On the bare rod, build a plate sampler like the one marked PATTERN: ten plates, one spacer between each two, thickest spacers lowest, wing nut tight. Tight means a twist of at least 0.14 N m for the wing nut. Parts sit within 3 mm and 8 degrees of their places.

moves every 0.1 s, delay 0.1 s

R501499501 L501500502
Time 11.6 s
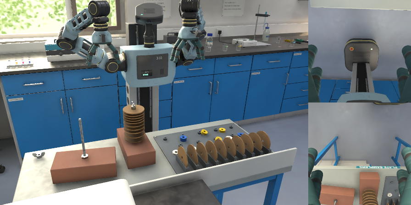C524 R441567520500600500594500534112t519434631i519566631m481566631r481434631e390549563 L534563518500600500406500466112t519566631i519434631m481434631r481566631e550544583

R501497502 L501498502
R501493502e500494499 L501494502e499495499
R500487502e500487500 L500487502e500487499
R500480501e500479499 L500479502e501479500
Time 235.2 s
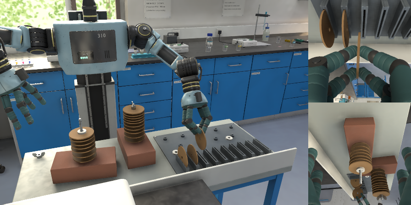C524 R408579413537593505485500599112t519434631i519566631m481566631r481434631e333527465 L533600432515584448594504533000t518505629i519492630m481490630r481504630e536581532

L441451499486493519500
L435454499484492521500
L432459500483491523500
L431462499482490525500
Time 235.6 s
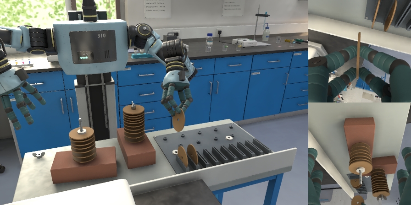C524 R407579413537593505485500599112t519434631i519566631m481566631r481434631e333527465 L511583431502575434587532539000t518505629i519492630m481490630r481504630e531584528

L430469499481490526500
L432475500481490527500
L434483500480490527500e462532500
L437491500480490527500e457535506
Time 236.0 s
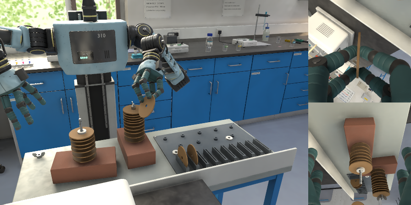C524 R407579413537593505485500599112t519434631i519566631m481566631r481434631e333527465 L490574429492559420570561538000t518505629i519492630m481490630r481504630e524589525

L440497500480490527500
L443501500480490527500
L444503500479489527500
L444505500479489527500
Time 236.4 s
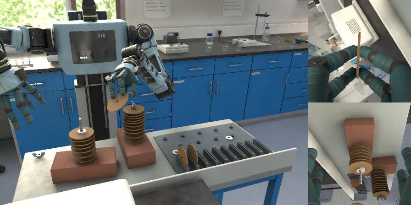C524 R407579413537593505485500599112t519434631i519566631m481566631r481434631e333527465 L467572428489532406537589525000t518505629i519492630m481490630r481504630e504604530

L445506501479489527500
L446510501480490525500
L451518499484492520500
L458527498488495514500e452504526
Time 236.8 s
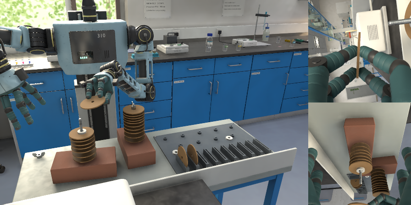C524 R407579413537593505485500599112t519434631i519566631m481566631r481434631e333527465 L450574427495509401509599508000t518505629i519492630m481490630r481504630e485611538

L472531499e477502517
L485528501e493502511
L495518502e500501505
Lt500489495m500520489r500478486
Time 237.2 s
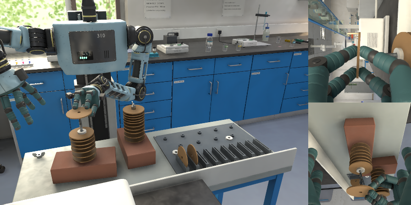C524 R407580413537593505485500599112t519434631i519566631m481566631r481434631e333527465 L441584426497500400500600500000t518505629i519492630m481490630r481504630e473612545

L500502501
hold
hold
hold
hold
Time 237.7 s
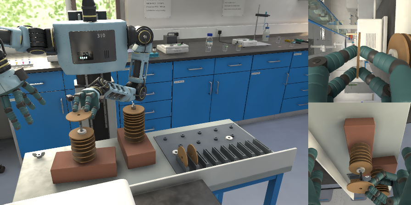C524 R407580413537593505485500599112t519434631i519566631m481566631r481434631e333527465 L441585426497500400500600500000t518505629i519492630m481490630r481504630e474612545

L502499502
hold
L502499502
hold
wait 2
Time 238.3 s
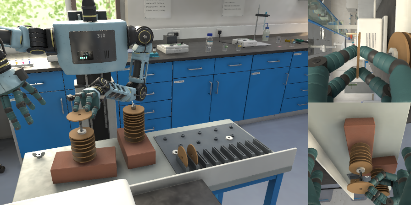C524 R407580413537593505485500599112t519434631i519566631m481566631r481434631e333527465 L441585426497500400500600500000t518505629i519492630m481490630r481504630e474612546

L501501501
L501502501
L501505501
L500506502
L500507502
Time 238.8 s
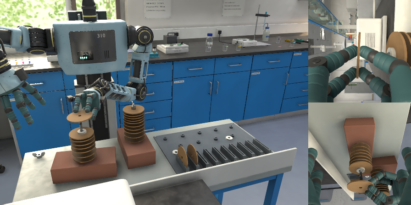C524 R407580413537593505485500599112t519434631i519566631m481566631r481434631e333527465 L441586426497500400500600500000t518505629i519492630m481490630r481504630e474612546

L500507501
L501507501
L501506501
L501504501
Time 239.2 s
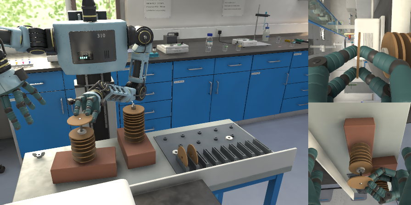C524 R407580413537593505485500599112t519434631i519566631m481566631r481434631e333527465 L441589426497500400500600500000t518505629i519492630m481490630r481504630e473612547

hold
hold
hold
L501501502505500500500
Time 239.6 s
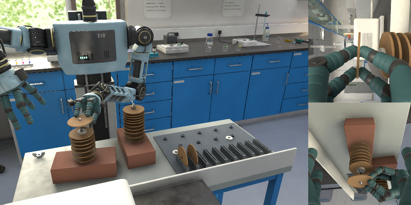C524 R407580413537593505485500599112t519434631i519566631m481566631r481434631e333527465 L441590426497500400500600500000t518505629i519492630m481490630r481504630e473613548

L501504501510500500500t500490495i500520489m500521489
L501505501514500500500
L500507501516500499500
L500506501516500499500
